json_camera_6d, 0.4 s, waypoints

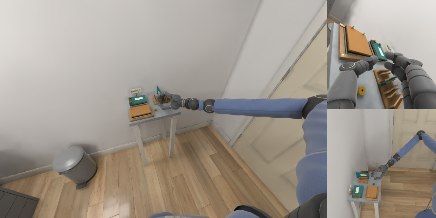R -33 -67 825, -89 -14 44, 19 -98 7, 16, tips 0 -20 177, 15 18 178, -15 19 178. Base. Camera 588, 0 -76 -65
{"arm": {"position": [-0.033, -0.067, 0.825], "rotation": [-0.422, -0.146, -0.895, 0.188, -0.980, 0.071], "gripper": 0.016, "thumb": [0.000, -0.020, 0.177], "index": [0.015, 0.018, 0.178], "middle": [-0.015, 0.019, 0.178]}, "base": [0.000, 0.000, 0.000]}

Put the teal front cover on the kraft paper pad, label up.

{"arm": {"position": [-0.018, -0.066, 0.841], "rotation": [-0.375, -0.503, -0.778, 0.600, -0.772, 0.210], "gripper": 0.017, "thumb": [0.000, -0.021, 0.177], "index": [0.015, 0.018, 0.178], "middle": [-0.015, 0.019, 0.178]}, "base": [0.000, 0.000, 0.000]}
